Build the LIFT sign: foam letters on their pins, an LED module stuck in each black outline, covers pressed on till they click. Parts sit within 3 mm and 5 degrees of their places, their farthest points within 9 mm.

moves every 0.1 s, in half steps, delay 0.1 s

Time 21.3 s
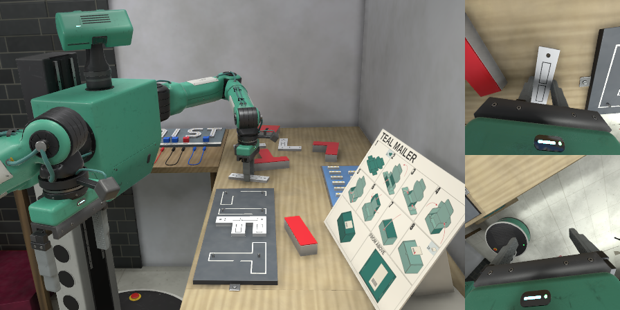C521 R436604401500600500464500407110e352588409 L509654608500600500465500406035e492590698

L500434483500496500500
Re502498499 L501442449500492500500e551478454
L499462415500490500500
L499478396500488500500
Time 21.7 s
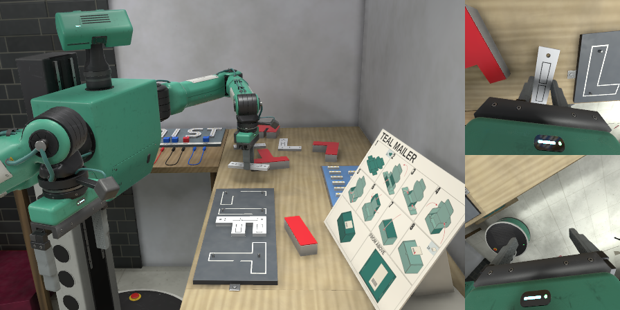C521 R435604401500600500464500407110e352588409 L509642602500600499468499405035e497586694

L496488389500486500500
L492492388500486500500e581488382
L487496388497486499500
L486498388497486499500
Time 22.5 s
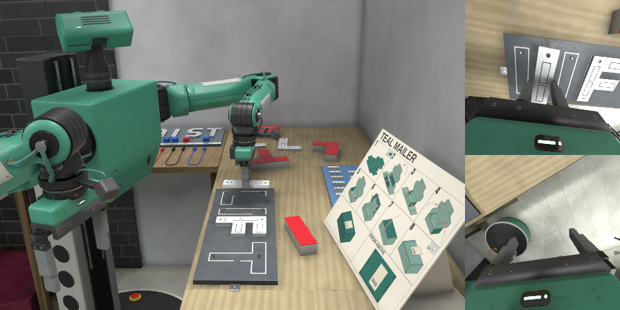C521 R436604401500600500464500407110e352589409 L505640555500600500487500401035e526584645

L484524442500494500500e512510432
L491524469500496500500e507514459
L496520489e503512484
L498512501e500506500
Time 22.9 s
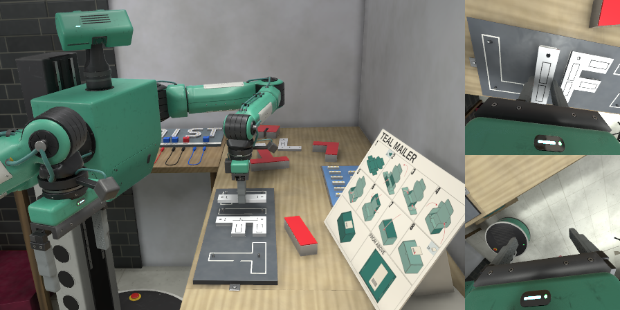C521 R436604400500600500464500407110e352588409 L502644541500600501493501400035e529585630

L499504503
hold
hold
hold
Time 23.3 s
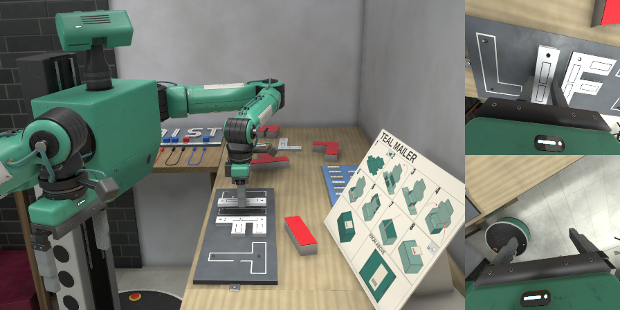C521 R436604401500600500464500407110e352588409 L502646541500600500493500400035e529586630

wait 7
L499506504
L499512504
L499516503
L498516501
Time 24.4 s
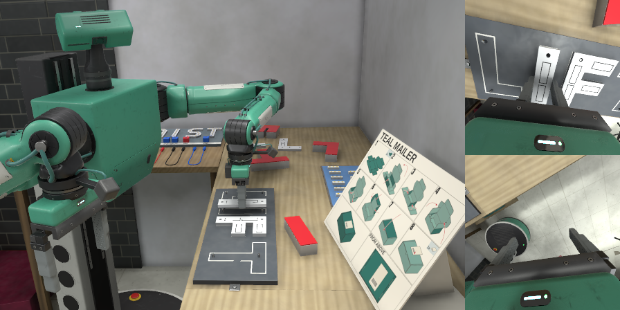C521 R436604401500600500464500407110e352588409 L502648542500600500493500400035e529587630

L498518501
L499516503
L499514503
L499514503
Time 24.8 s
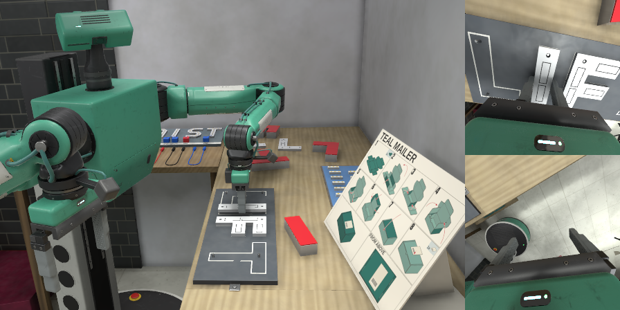C521 R436604401500600500464500407110e352588409 L502651541500600500493500400035e529589630

hold
hold
hold
L499502503500502500512
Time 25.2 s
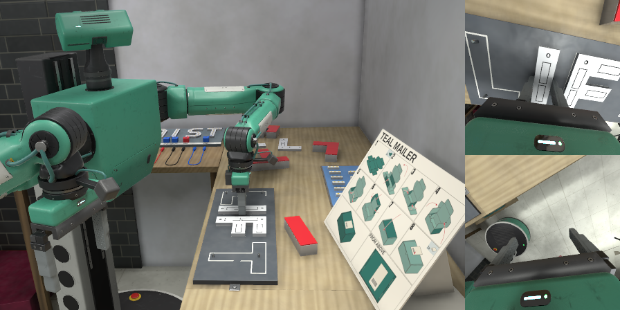C521 R436604401500600500464500407110e352588409 L502653541500600500493500400035e529590630

hold
hold
hold
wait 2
L499480503
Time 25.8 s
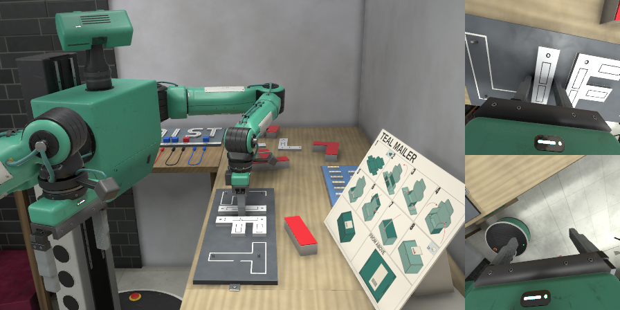C521 R436604401500600500464500407110e352588409 L502653541500600500492500400047e529590630

L500462506499498498500
L505448520499492498500
L510446541500486500509
L521456571500478500500
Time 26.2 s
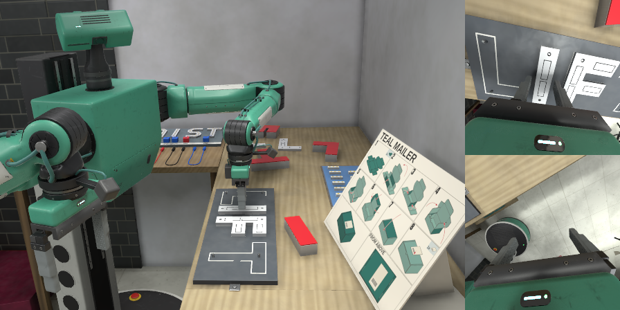C521 R436604401500600500464500407110e352588409 L502647543501600500494500400047e529587632

L529472598500472500500e476480606
L532484612500470500500
L532492612500470500500
L532498612500470500500
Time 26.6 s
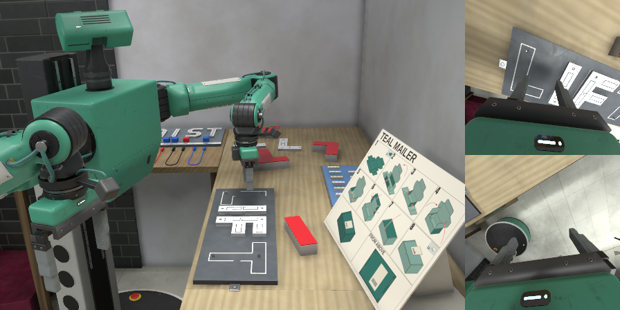C521 R436604401500600500464500407110e352589409 L508640561501600500513500401056e524583653

L532500612500468500500
L532498612500468500500
L533498611500470500500e426500603
L534500613501470502500e422496592
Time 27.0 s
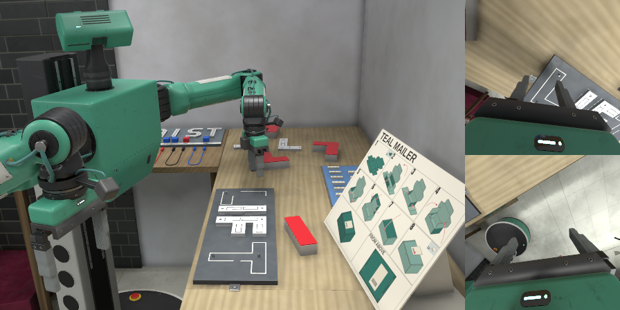C521 R436604401500600500464501407110e352589409 L515640585500600499536499407056e511585678

L532500612503470501500
L532500612502468499500
L533498611500468500500
L533498611500470500500
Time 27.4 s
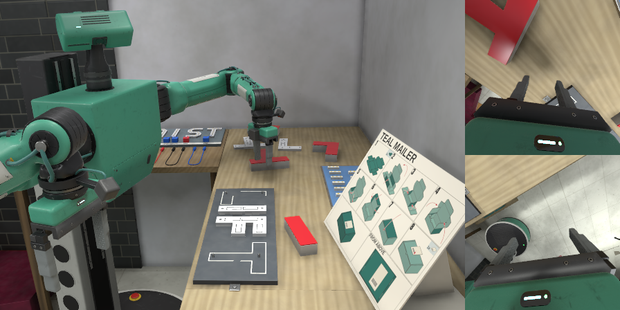C521 R436604401500600500464500407110e352589409 L522640609500600500556500417056e494585697

L532500612502470499500
L531500610502470499500
L533498609500470500500
L533498609500468500500
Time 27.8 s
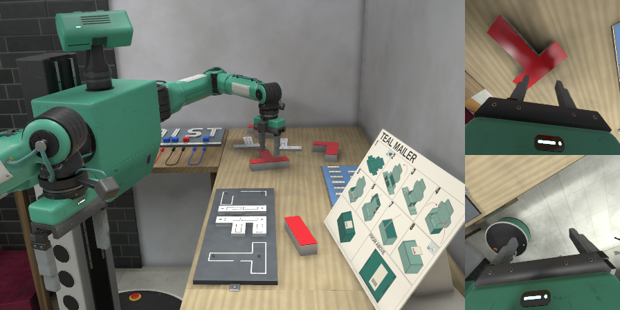C521 R436604401500600500464500407110e352588409 L530640632500600500573500432056e477587709

L532500612502468499500
L532500612502470499500
L533498611501470497500
L533498609499468498500
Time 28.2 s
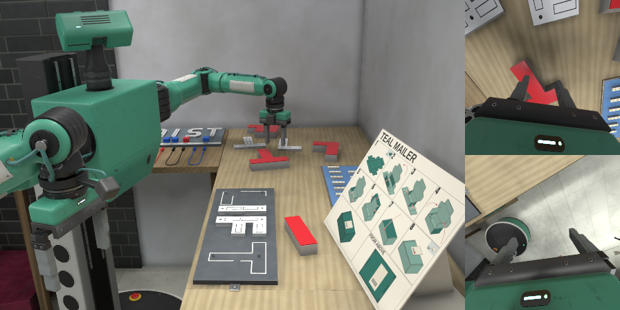C521 R436604401500600500464500407110e352588409 L537640656500600500587500451056e464587714

L530502608500470500500
L531506606502470499500
L529512600502472499500
L523516583500478500500
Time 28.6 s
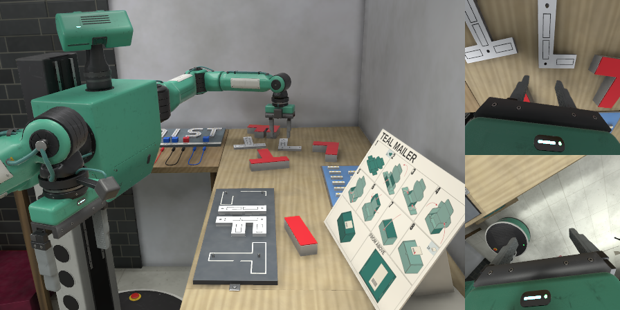C521 R436604401500600500464500407110e352588409 L544640679500600499596500472056e459587716

L518520563500482500500
Re500496500 L512520538e504508499
L505516520502496499500
L500508506
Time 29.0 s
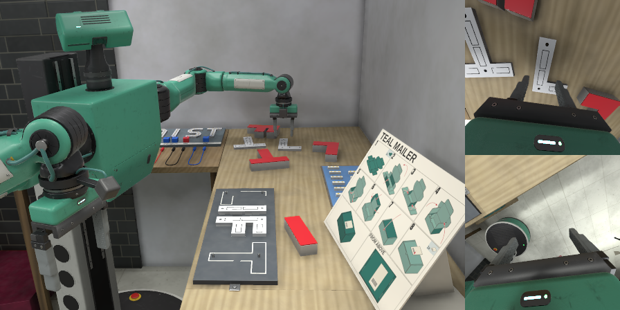C521 R436604401500600500464500407110e352588409 L548645694499600499599500485056e458587716

L498504501
hold
hold
hold
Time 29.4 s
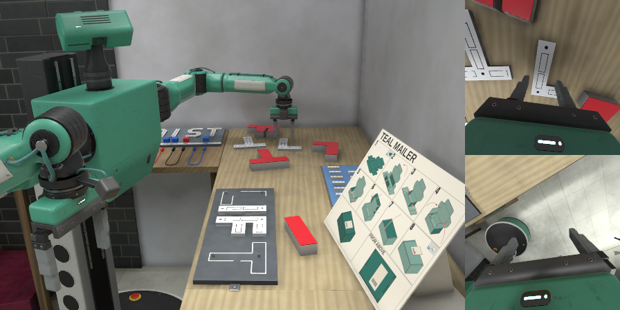C521 R436604401500600500464500407110e352588409 L548646694500600500599500485056e458588716

hold
hold
L497498497
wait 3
L497512503
L493528505
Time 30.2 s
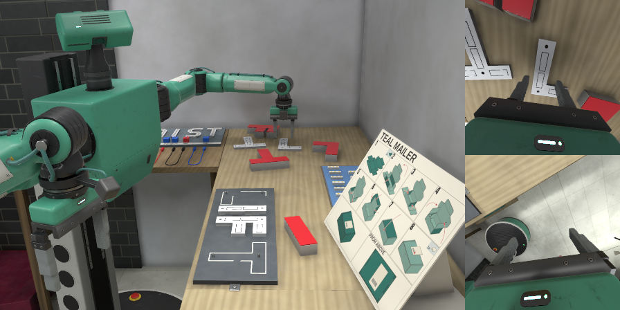C521 R436604401500600500464500407110e352588409 L548646694500600500599500485056e458588716

L493536505
L496536501
L498526501
L498516501
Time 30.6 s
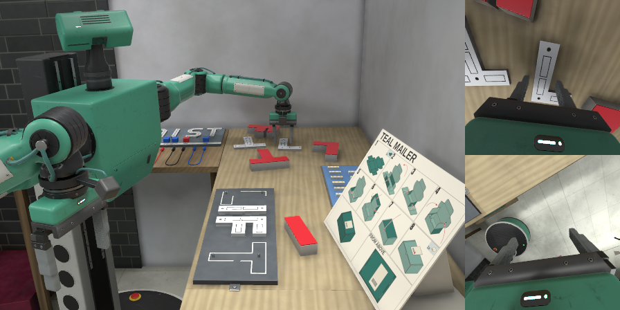C521 R436604401500600500464500407110e352588409 L548653695500600500599500485056e458588716

L498508501
hold
hold
L497498499500500500470
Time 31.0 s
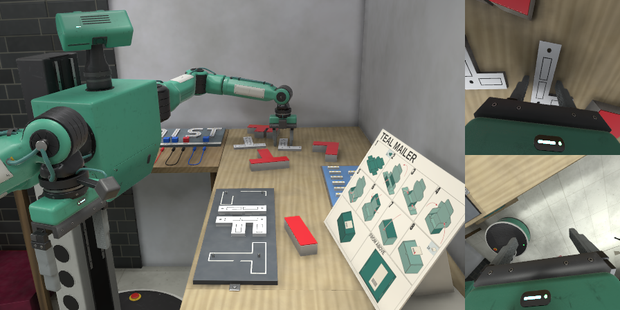C521 R436604401500600500464500407110e352588409 L548656695500600500599500485056e458588716

L497496499
hold
hold
hold
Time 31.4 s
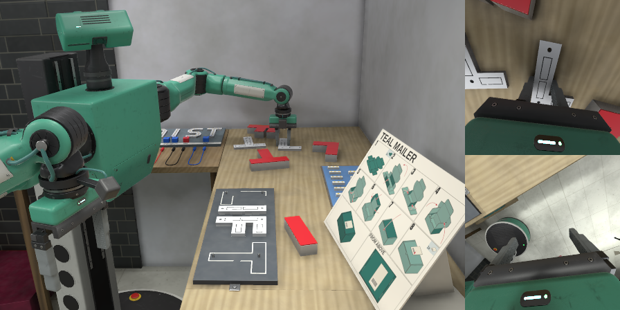C521 R436604401500600500464500407110e352588409 L547656695500600500599500485035e458588716

hold
L498480501
L498460501
L495440493499504498500
L493432479500510500500
L484442448500520500500
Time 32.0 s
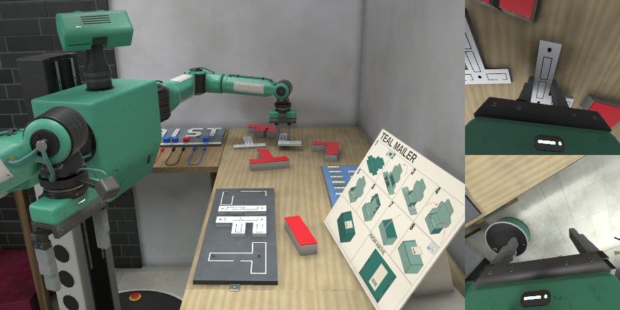C521 R436604401500600500464500407110e352588409 L547648694500600500599500484035e457587716

L474460416500530500500
L467478397500536500500
L465488391500538500500
L463494390500538500500
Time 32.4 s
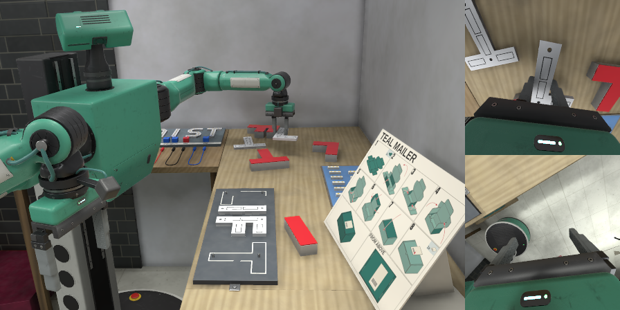C521 R436604401500600500464500407110e352588409 L543639679500600500594500465035e458587716

L463498390498538501500
L463500390498538501500
L460500389498538501500
L461498391500536500500
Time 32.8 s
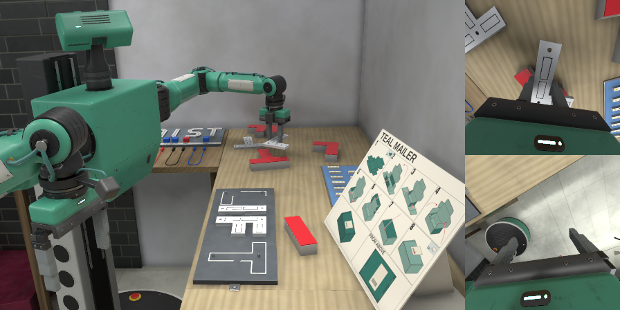C521 R436604401500600500464500407110e352588409 L535639655501600500580500440035e464587714

L459498391500536500500
Re500500500 L459500391498538501500e565494468
L458498394498538501500e571490460
L458496394500538500500e576492451
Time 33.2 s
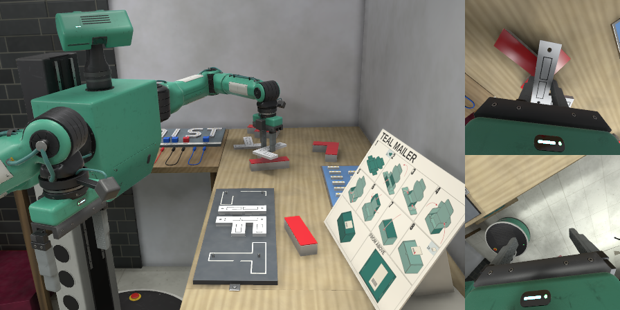C521 R436604401500600500464500407110e352588409 L527639631500600500560500420035e476587709

L455500393500538500500e582494445
L458500394498538501500e585490434
L456498395498538501500
L454498395498536501500
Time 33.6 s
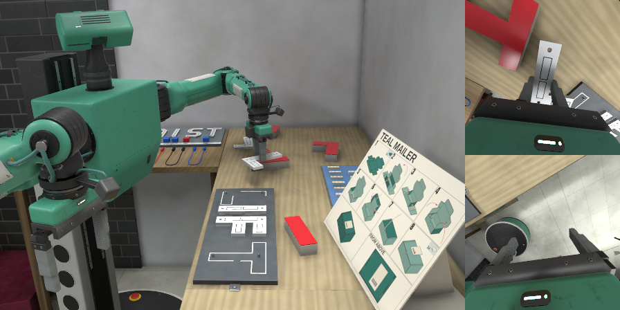C521 R436604401500600500464500407110e352589409 L518639608501600500536500407035e493585697

L454500395498536501500
L455506399500536500500
L457514405500534500500
L463520422498528501500
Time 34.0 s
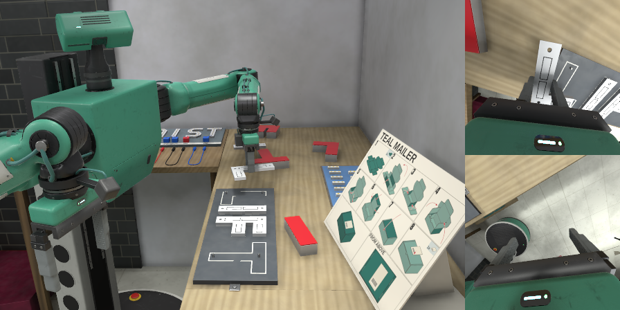C521 R436604401500600500464500407110e352589409 L508640586501600500509500400035e511584678

L471524442498520501500
L483524470498512501500e519508459
L492520490
L500510500
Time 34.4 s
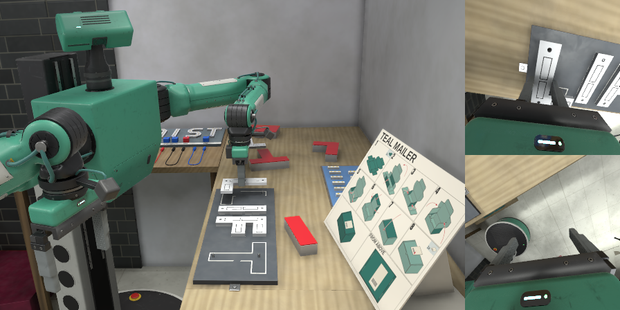C521 R436604401500600500464500407110e352589409 L502645572500600500493500400035e520586663

L499504503
hold
hold
hold
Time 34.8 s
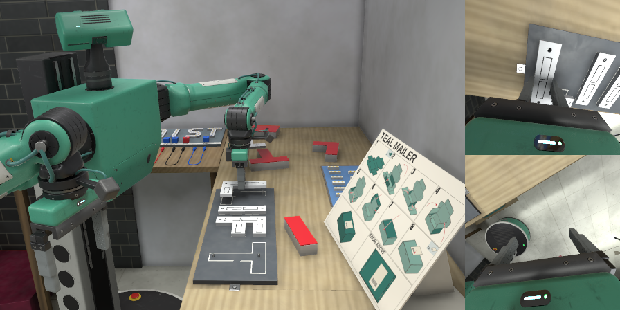C521 R436604401500600500464500407110e352589409 L502646572500600500493500400035e520587663

hold
hold
L499500504
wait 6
L499506503
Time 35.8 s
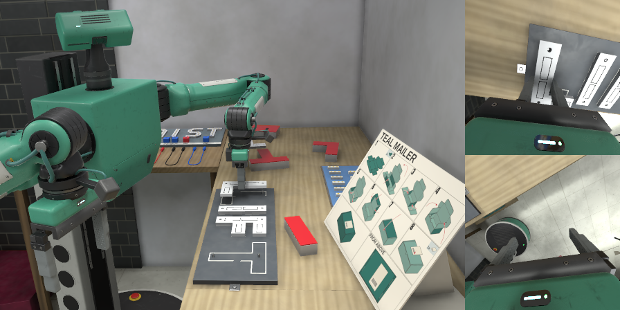C521 R436604401500600500464500407110e352589409 L502646572500600500493500400035e520587663

L497512503
L497516503
L497516503
L499518503
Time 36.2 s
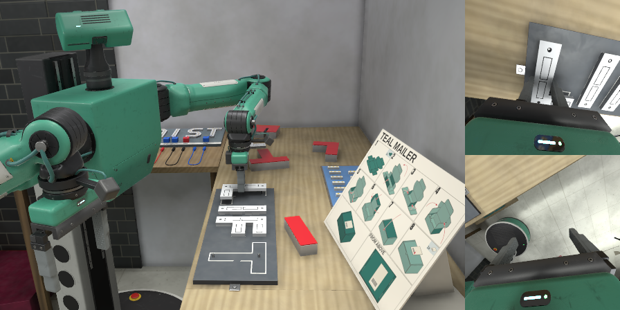C521 R436604401500600500464500407110e352589409 L502649572500600500493500400035e520588663

L498518501
L498514501
L499512503
L499510503
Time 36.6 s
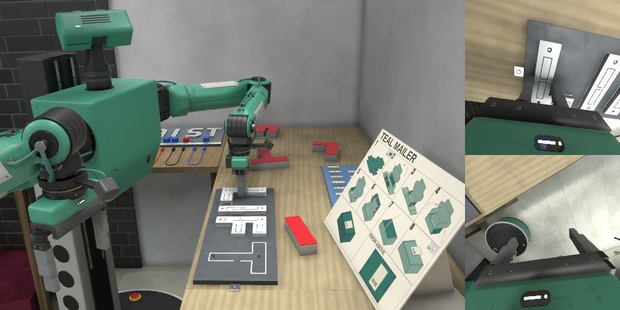C521 R436604401500600500464500407110e352589409 L502652572500600500493500400035e520590663

hold
hold
L499502503499500498512
hold
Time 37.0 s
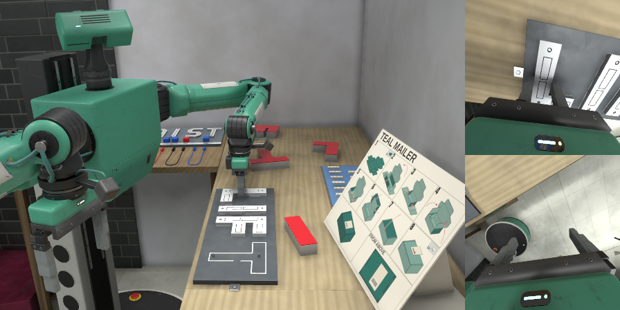C521 R436604401500600500464500407110e352589409 L502653572500600500493500400035e520590663

hold
L501498502500500500500
hold
hold
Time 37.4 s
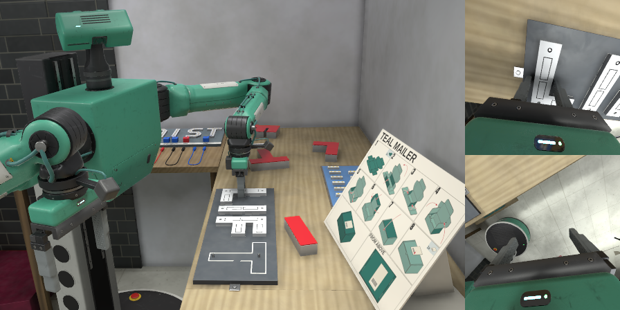C521 R436604401500600500464500407110e352589409 L502653572500600500493500400047e520590663

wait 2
L499484503
L499466504
L505452515500506500500
L513446529500512500509
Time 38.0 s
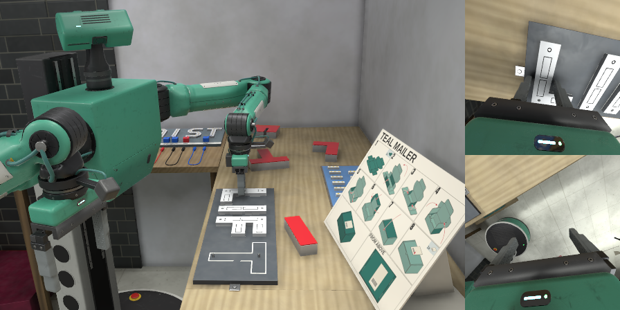C521 R436604401500600500464500407110e352589409 L502648573500600500492500400047e519588665

L525454559500522500500
L537470586500530500500e443486590
L541484602500532500500e429488598
L540490605500532500500
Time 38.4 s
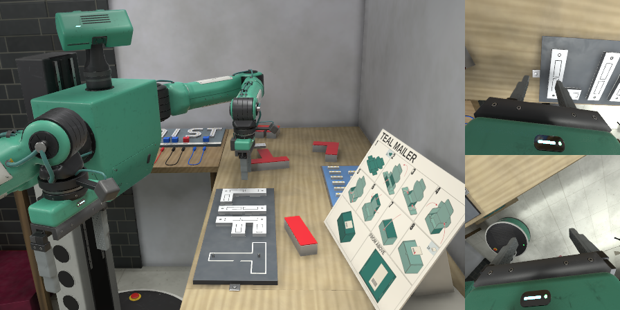C521 R436604401500600501464501407110e352588409 L507641584500600500478500402056e512585677

L537496604502532499500
L533498605502534499500
L530500606502534499500
L526500609500534500500
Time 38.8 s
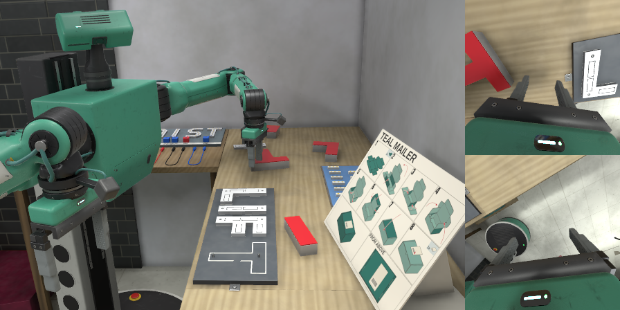C521 R436604401500600500464500407110e352589409 L516639606500600500455500411056e495585696

L520498610500532500500
L516498609502532499500
L513500608502534499500
L509500609502534499500
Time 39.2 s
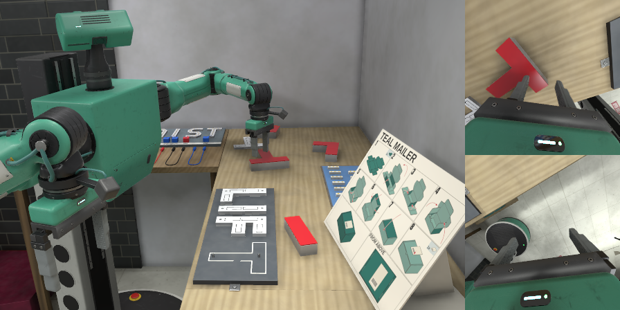C521 R436604401500600500464500407110e352589409 L521639629500600499435499424056e474587710

L506498611502534499500
L499498611500534500500
Re500496500 L495500610500532500500e416510521
L492500609502532499500
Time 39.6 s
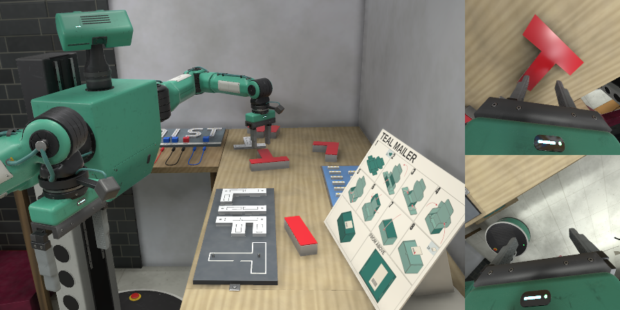C521 R436604401500600500464500407110e352589409 L522639653500600499418500442056e455587717

L488500608502534499500
L482500610500534500500
L479500607500532500500e430504506
L476502606502532499500e435508502
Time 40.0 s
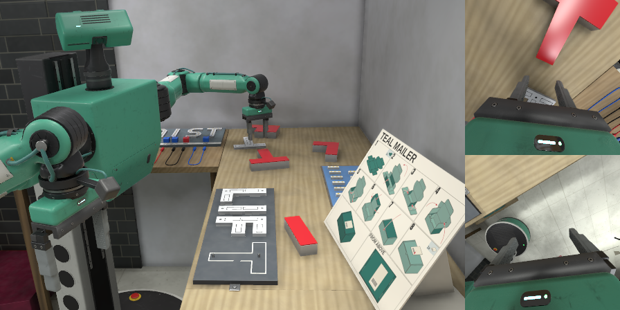C521 R436604401500600500464500407110e352588409 L520640676500600499407500464056e438588720

L474508601502532499500e442508499
L472512595500530500500e444502499
L475518577500524500500e459500498
L480520558502518499500e471500497
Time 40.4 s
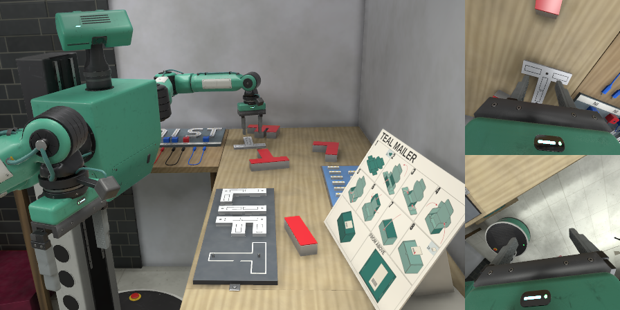C521 R436604401500600500464500407110e352588409 L514641698500600499401500486056e425590720

L489518534502510499500e480504499
L493514517
L496510506
hold
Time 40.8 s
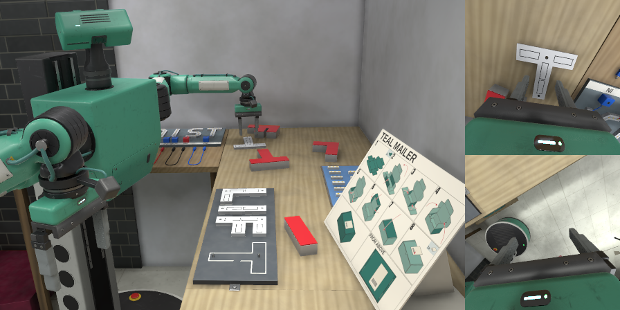C521 R436604401500600500464500407110e352588409 L512646706500600500400500494056e420590720

hold
hold
L498498501500502500500
L498502501
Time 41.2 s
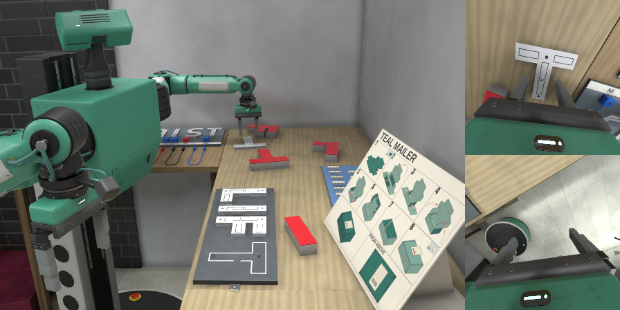C521 R436604401500600500464500407110e352588409 L511646706500600500400500494056e420590720

L499514498
L498526494
L499534496
L497536499
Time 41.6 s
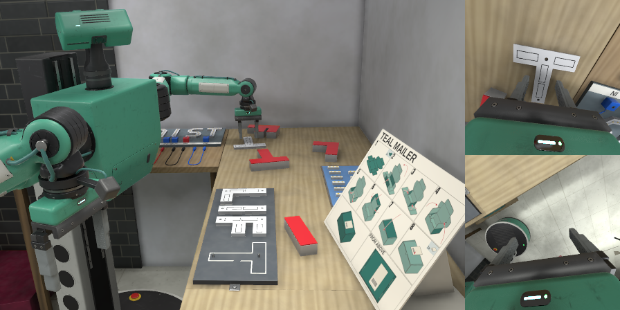C521 R436604401500600500464500407110e352588409 L511650706500600500400500495056e420590720

L497528499
L497516499
L498508501
hold
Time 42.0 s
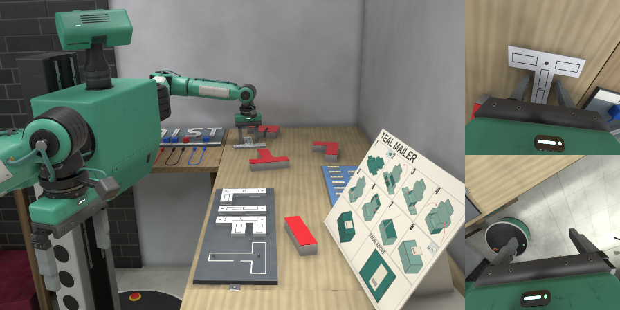C521 R436604401500600500464500407110e352588409 L511656706500600500400500495056e421589720

hold
L500498500500500500470
hold
L498496501
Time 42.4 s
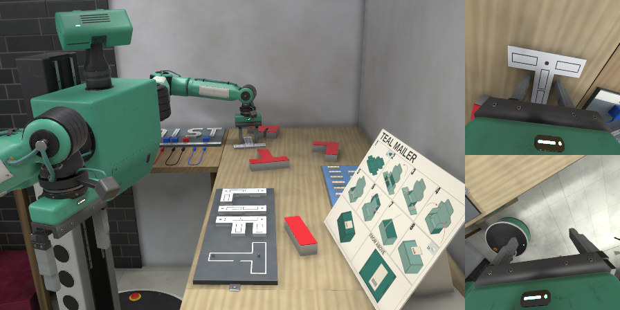C521 R436604401500600500464500407110e352588409 L512656706500600500400500495041e421589720

hold
hold
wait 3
L499498498
hold
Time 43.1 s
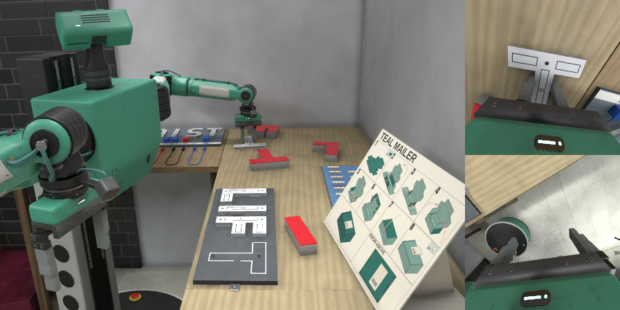C521 R436604401500600500464500407110e352588409 L511656706500600500400500495035e421589720

L497498499
hold
hold
L498482501e496508499
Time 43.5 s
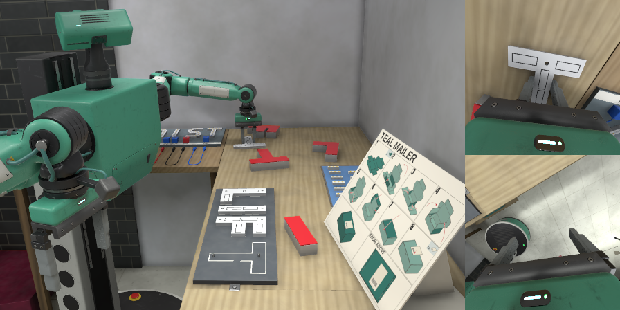C521 R436604401500600500464500407110e352588409 L511655705500600500400500495035e421589720

L499462498
L500444494
L500434481500496500500
L503442450500488500500
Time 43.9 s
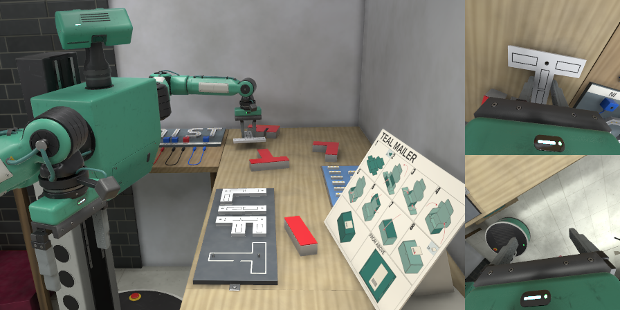C521 R436604401500600500464500407110e352588409 L511647704500600500400500495035e420590720

L508460416500482500500e535502502
L511478394500480500500e544506503
L509488388500480500500e554500502
L509492388498480501500e562494501
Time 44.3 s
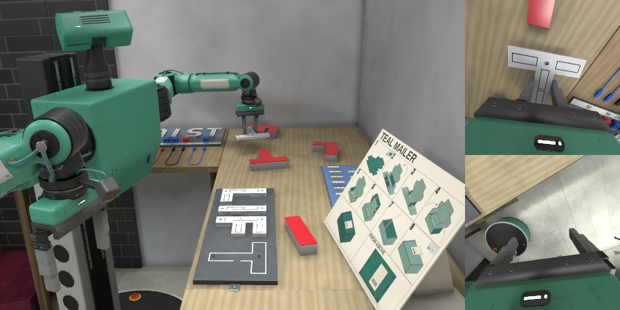C521 R436604401500600500464500407110e352588409 L514639686500600500402500482035e426590720

L506498387498478501500e569496497
L506498387497478499500e575496495
L506498387499480498500e583492489
L504500386500480500500e591496487
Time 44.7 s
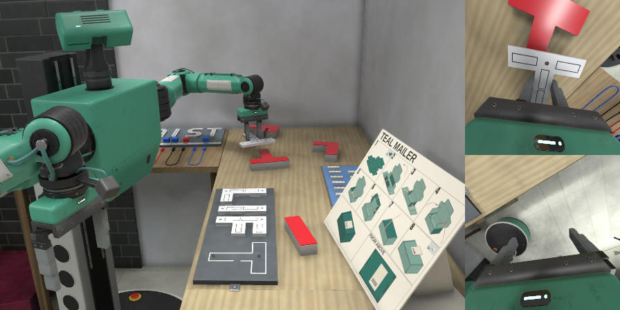C521 R436604401500600500464500407110e352588409 L515639662500600500406500467035e441589720

L504498386498478501500
L503498389498478501500
L501498389500478500500
L500498387499480498500
